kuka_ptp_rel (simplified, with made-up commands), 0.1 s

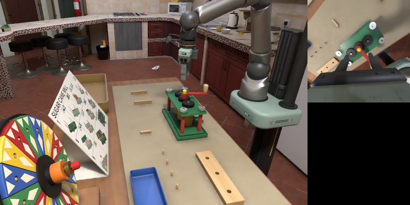R joints -36 17 -24 95 7 70 44, 509 136 262, 0 0 -100, -55 -83 0, 59. Torso joints 506. Base. Camera 852 1017 592, -20 -87 -45, -98 22 1

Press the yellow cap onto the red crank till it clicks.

PTP_REL {A1 0.00, A2 -0.07, A3 0.01, A4 -0.17, A5 -0.04, A6 0.24, A7 0.04}
